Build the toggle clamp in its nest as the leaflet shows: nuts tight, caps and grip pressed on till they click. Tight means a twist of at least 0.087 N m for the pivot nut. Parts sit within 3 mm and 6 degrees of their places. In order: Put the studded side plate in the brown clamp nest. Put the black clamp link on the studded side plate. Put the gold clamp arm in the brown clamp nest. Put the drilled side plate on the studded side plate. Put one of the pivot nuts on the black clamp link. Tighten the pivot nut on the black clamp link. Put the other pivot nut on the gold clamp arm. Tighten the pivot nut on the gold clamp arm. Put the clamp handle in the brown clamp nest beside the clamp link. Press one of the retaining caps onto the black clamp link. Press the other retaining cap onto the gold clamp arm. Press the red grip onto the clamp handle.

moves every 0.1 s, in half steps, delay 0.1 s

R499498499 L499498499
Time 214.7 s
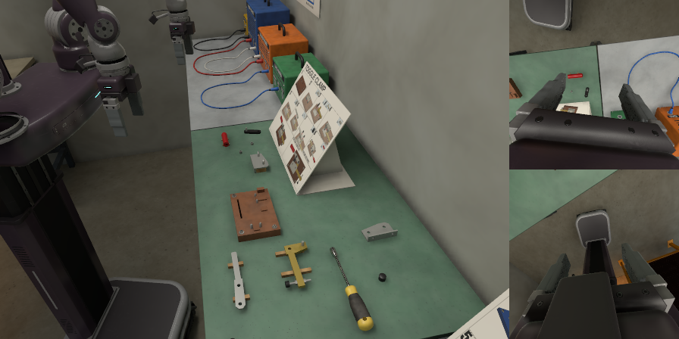C537 R421609446499600500487499401094e385494428 L436615576500600500513500599094e405503544

L509510486
L526530466
L544548448
R500500497 L555558436
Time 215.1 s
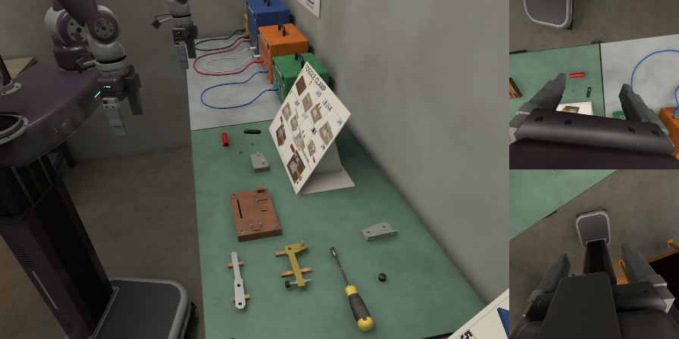C537 R421609446499600499487499401094e385494428 L441621570500600500513500599094e411506543

L560562432
L561566431
L560566432
L560566429
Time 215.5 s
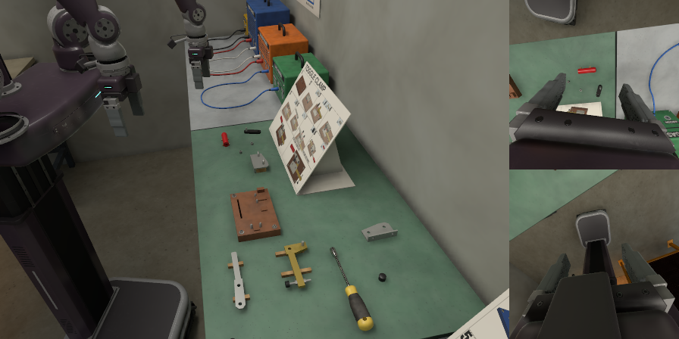C537 R421609446499600499487499401094e385494428 L454635556499600500513500599094e425516539

L560564429500494497500
L561564431500488497500
L560564432500482497500
L561566431500480497500
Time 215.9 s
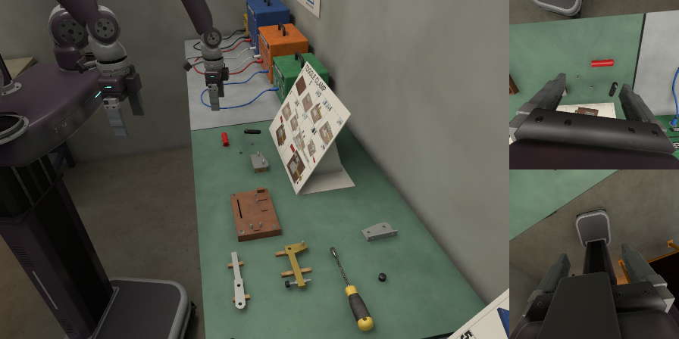C537 R421609446499600499487499401094e385494428 L467649542499600501505499600094e437529532

L562566429500480497500
L561564431499482499500
L561564431499482499500
L560564432499480496500
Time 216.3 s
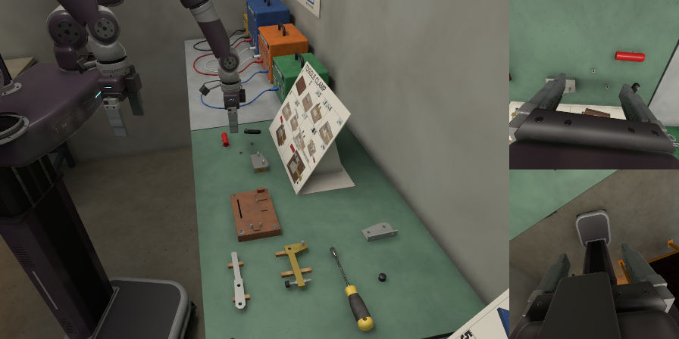C537 R421609446499600499487499401094e385494428 L480664528498600501491499600094e447545522

L558558434499482496500
L554546438500488497500
L547532445500494497500
L540518455
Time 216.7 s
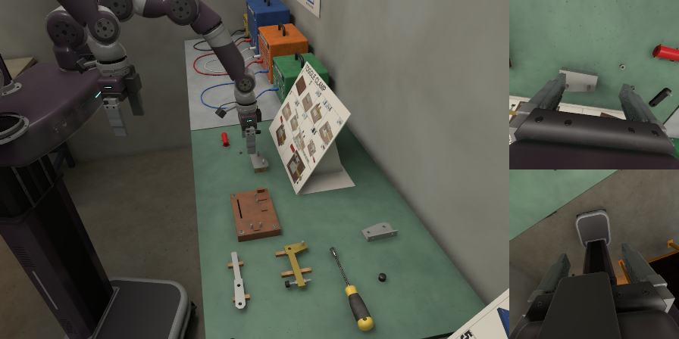C537 R421609446499600499487499401094e385494428 L491674515499600501482499598094e451559513

L527508470
L511502486
hold
hold
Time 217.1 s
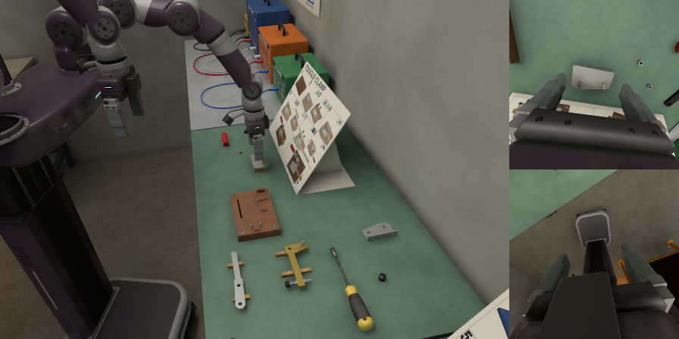C537 R421609446499600499487499401094e385494428 L494676511500600500482500598094e452563511

hold
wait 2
L497496500
hold
hold
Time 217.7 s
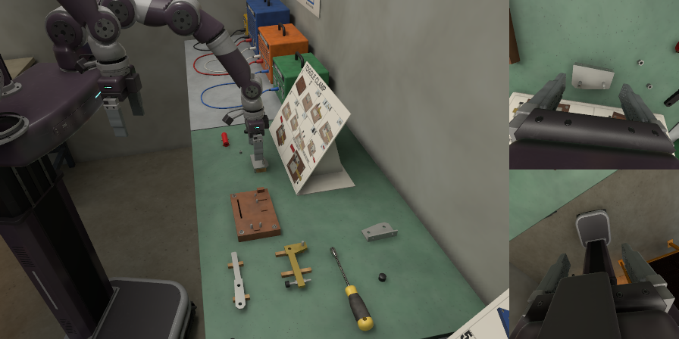C537 R421609446499600499487499401094e385494428 L494676511500600500482500598094e452562511

L499500499
L499516496
L500534494500502500500
L499538496
L499528499500502500500
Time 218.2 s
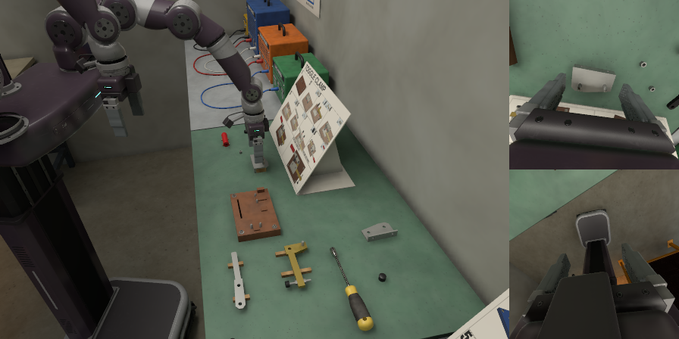C537 R421609446499600499487499401094e385494428 L495680510500600500483500598094e452569511

L499518499
L499512499
L499508499
L497506500
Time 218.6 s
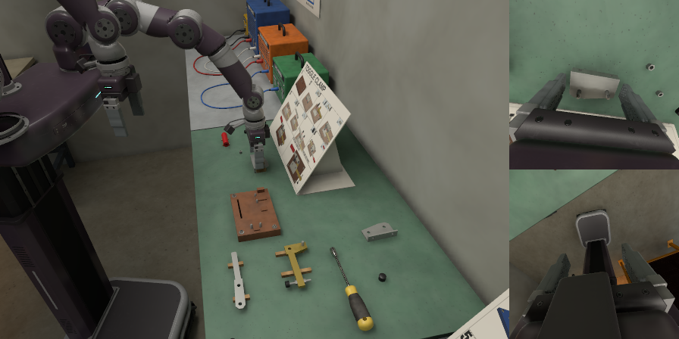C537 R421609446499600499487499401094e385494428 L495685510499600500483500599094e452572511

L497504500
hold
L499500499
L499498499500500500460
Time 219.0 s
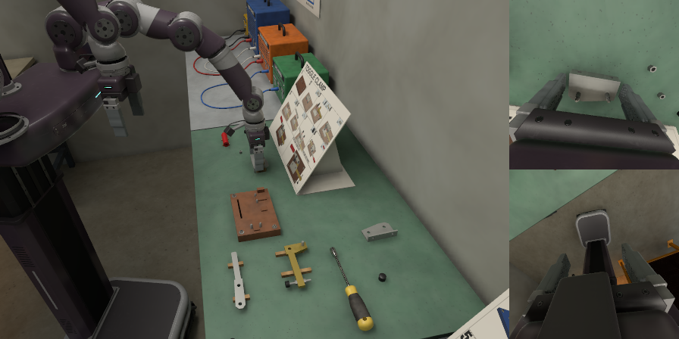C537 R421609446499600499487499401094e385494428 L494686510500600500483500599094e451573511

L499498499500500500460
L497498500500500500460
L497498500500500500490
L497498500500500500490
L499498499500500500490
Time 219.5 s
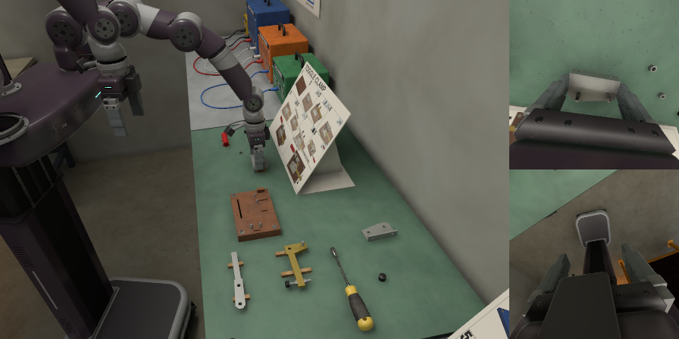C537 R421609446499600499487499401094e385494428 L495686510500600500483500599083e451573511

hold
hold
L497498500
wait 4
L496498499
hold
hold
hold
L497466500
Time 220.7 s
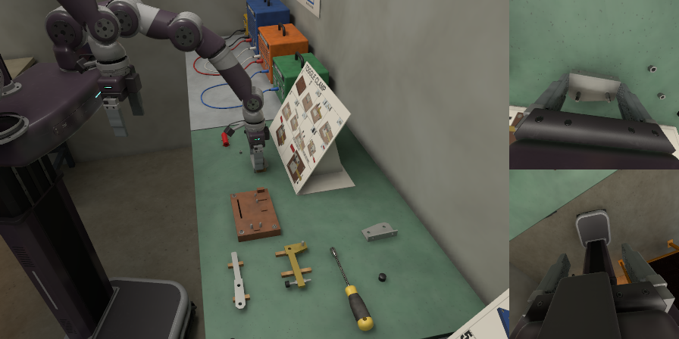C537 R421609446499600499487499401094e385494428 L494686510499600500483500599083e452573511

L496432496
L496412476499500499500
L489418449
L485446419
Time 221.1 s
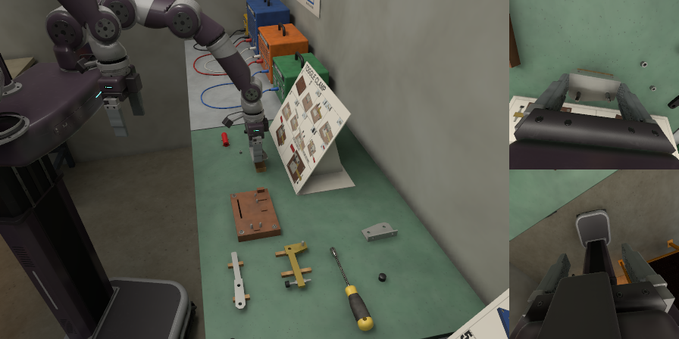C537 R421609446499600499487499401094e385494428 L494671506500600500483500599083e451558508

L480476398
L480494390
L482496388
L480496390
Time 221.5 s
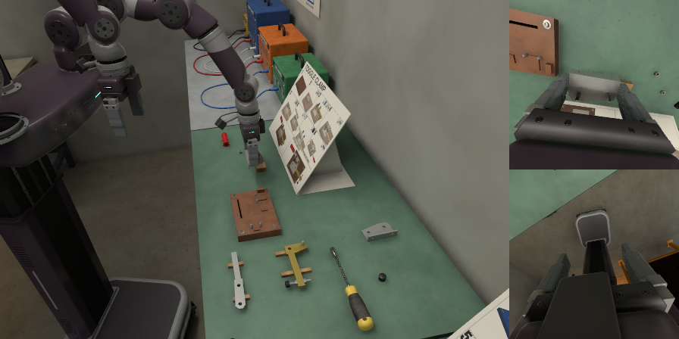C537 R421609446499600499487499401094e385494428 L490669487500600500483500599083e449555493

L480496390
L480496390
L482498391499500499500
L483506404
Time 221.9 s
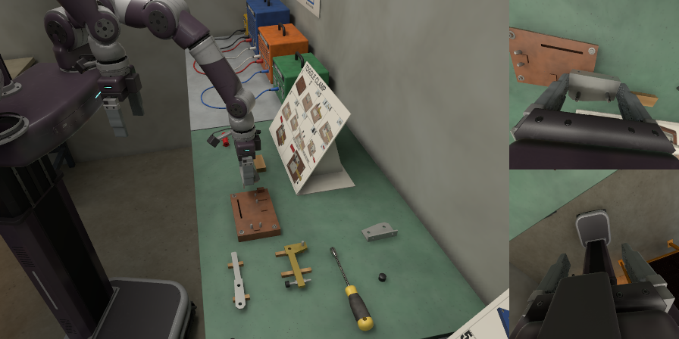C537 R421609446499600499487499401094e385494428 L486669464500600500483500599083e445558479

L487516422
L492530455
L496538484
L499526499
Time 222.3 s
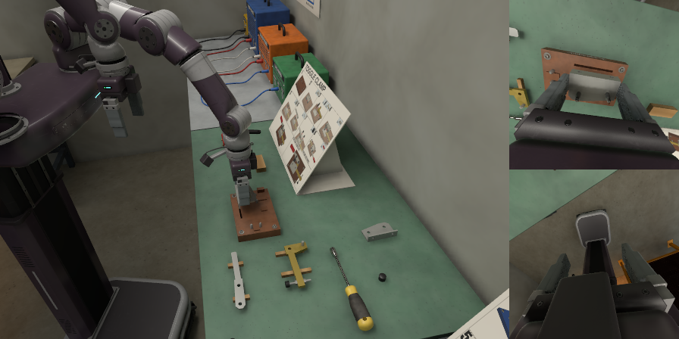C537 R421609445499600500487499401094e385494428 L484674450500600500483500599083e443566473

hold
hold
hold
hold
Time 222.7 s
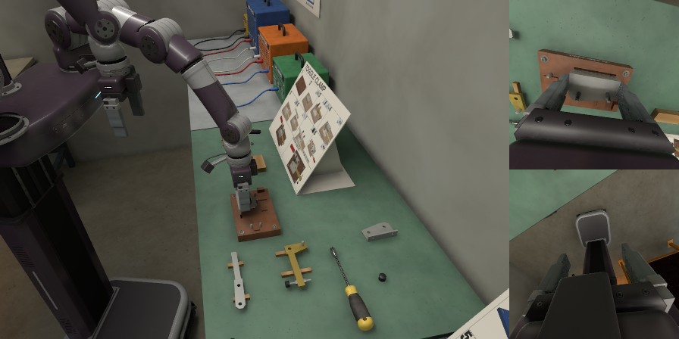C537 R421609446499600500487499401094e385494428 L484676450500600500483500599083e442567473

L501498501
L504500501
L501502501
L499504501
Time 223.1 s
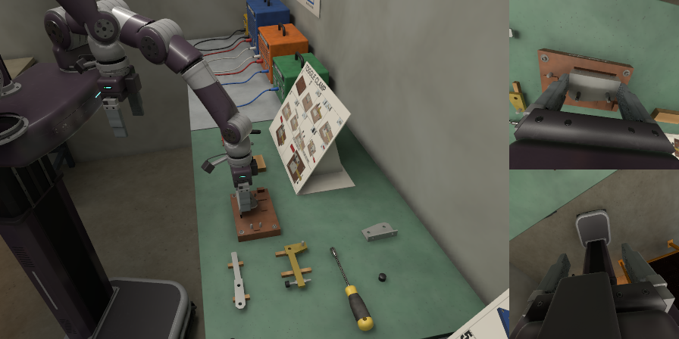C537 R421609446499600500487499401094e385494428 L485677450500600500483500599083e443568473

L499504501501500499500
L499506501
L497508500
L497508500
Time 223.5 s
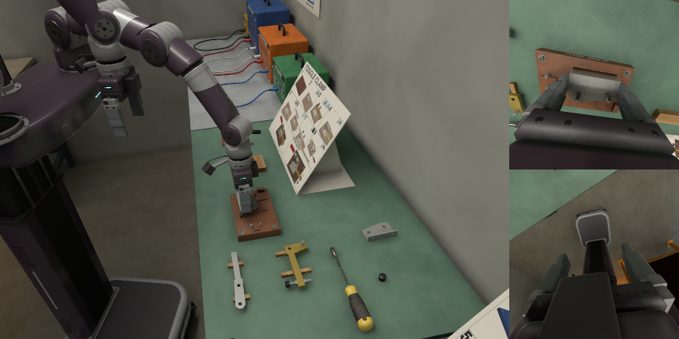C537 R421609446499600500487499401094e385494428 L485679450500600500483500599083e442570473

L499508501
L500508500
L500508500
L497508500
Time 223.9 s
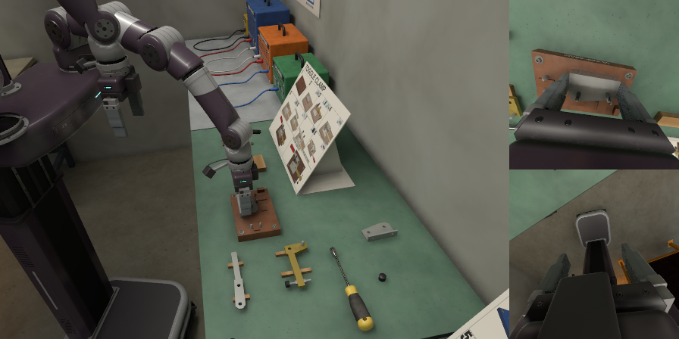C537 R421609446499600500487499401094e385494428 L485681450500600500483500599083e442573473

L497508500
L499508501
L499508501
L497508500
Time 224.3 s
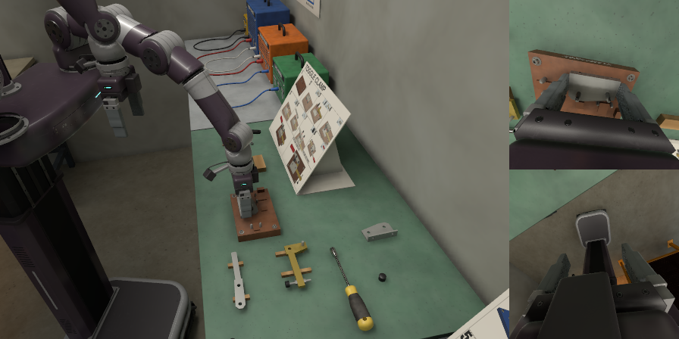C537 R421609446499600500487499401094e385494428 L485683450500600500483500599083e442576473

hold
hold
L499498501
hold
L499498501500500500510
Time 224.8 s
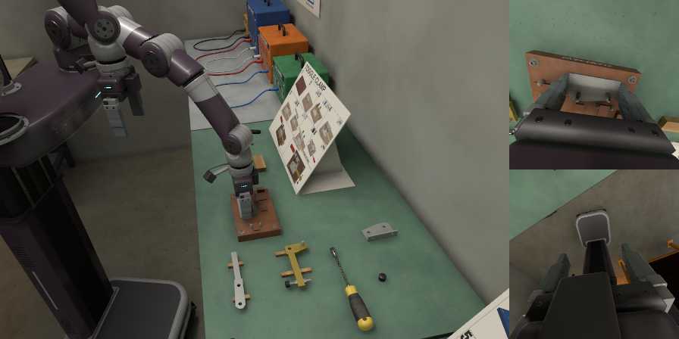C537 R421609446499600500487499401094e385494428 L485684450500600500483500599083e442576473

hold
L499494501
L497468503
L494442508500494500496
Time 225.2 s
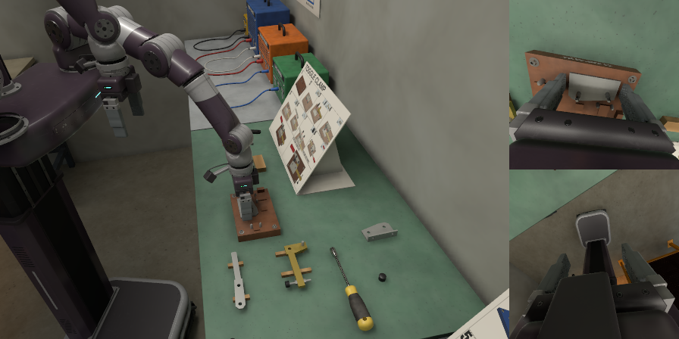C537 R421609446499600500487499401094e385494428 L485684450500600500483500599093e442574473

L486442540500472500500
L474460576500446500494
L469478599499430501500
L467490606500426503497
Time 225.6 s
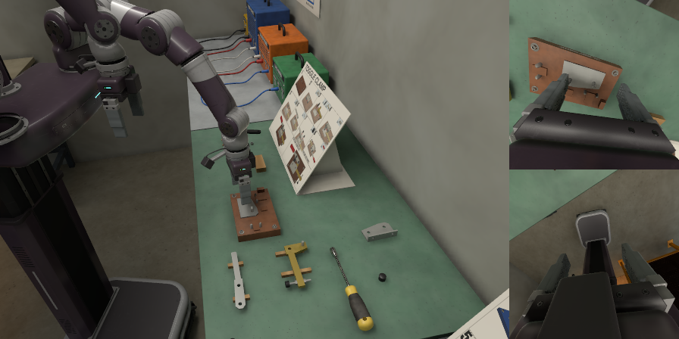C537 R421609445499600500487500401094e385494428 L482674461501600500458501591086e444558480

L466498607501426501500
L466500607501424501496
L466498607501424501500
L466498607501424501497
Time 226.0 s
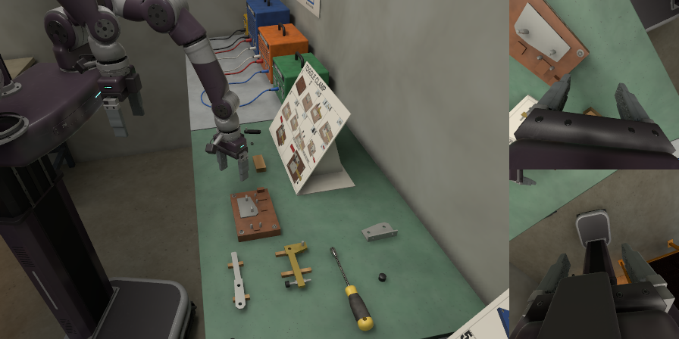C537 R421609446499600500487499401094e385494428 L476673483501600499417501556079e446552493

L466498607501424501500
L466498605501424501496
L464498606501424501500
L466500605501426501497
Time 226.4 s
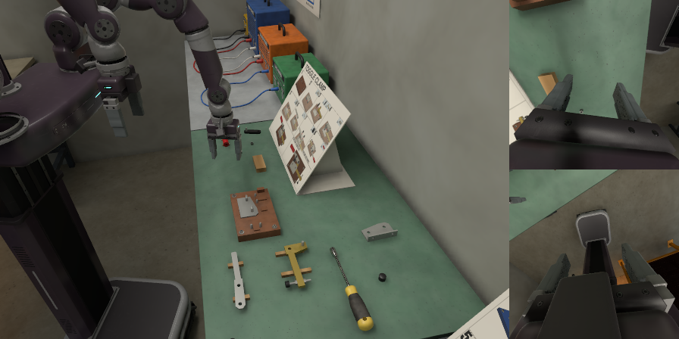C537 R421609446499600500487499401094e385494428 L469673505500600499400500504072e446549509

L467498606503424500500
L467498606503424500496
L464498606501424501500
Re499500499 L467500606500424500497e486498588
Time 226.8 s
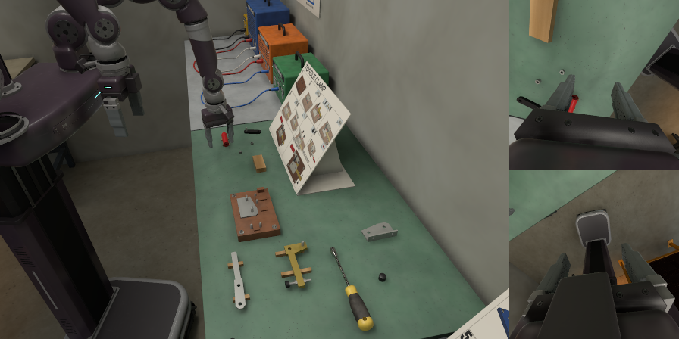C537 R421609446499600500487499401094e385494428 L462673530500600499416500446065e444548527

L469500605503426500500
L467498603501430501500
L469498593501442501500
L473498581503460500500
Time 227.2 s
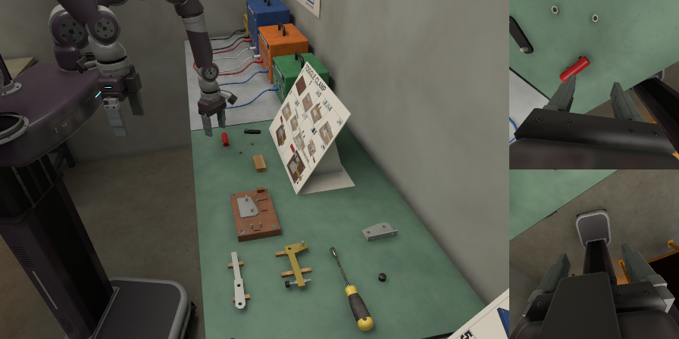C537 R421609446499600500487499401094e385494428 L457673549500600499448499415062e439548544

L479498566503478500500
L483498551
L489498528
hold
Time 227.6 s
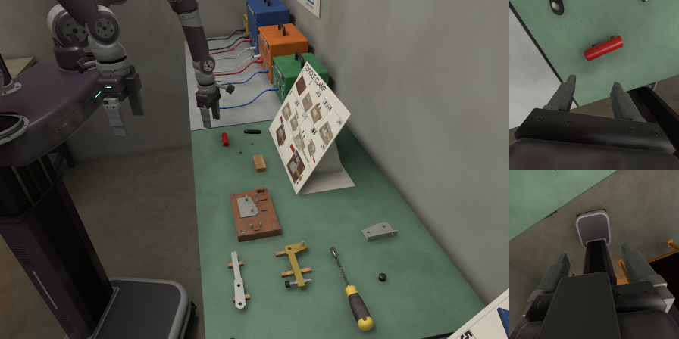C537 R421609446499600499487499401094e385495428 L453673562500600500460500408062e435549551

hold
hold
hold
L497498500
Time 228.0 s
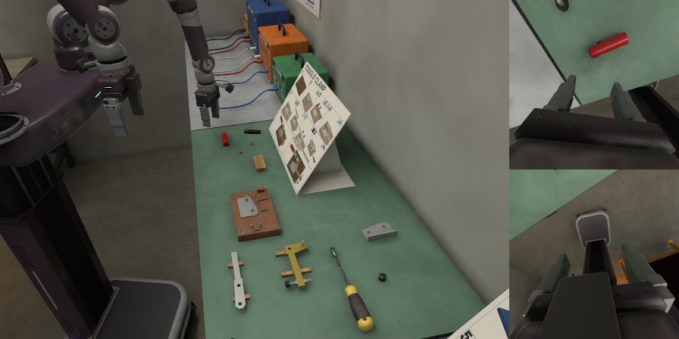C537 R421609446499600499487499401094e385495428 L453673562500600500460500408062e435549551

B505498503
B515496508
B526493514
B536490520
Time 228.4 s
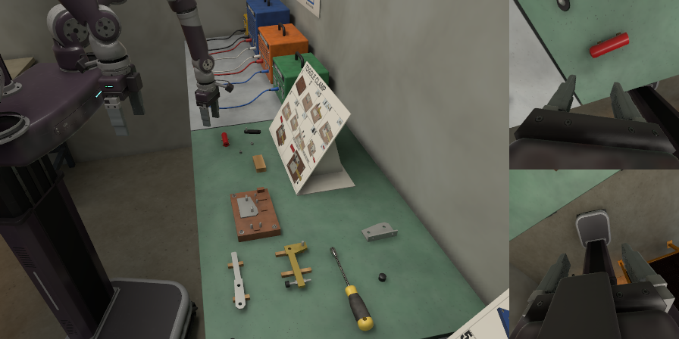C537 R423609446500600499489499401094e391494427 L454673563500600500461500408062e438549551

B546487525
B553485528
B558484531
B563483534
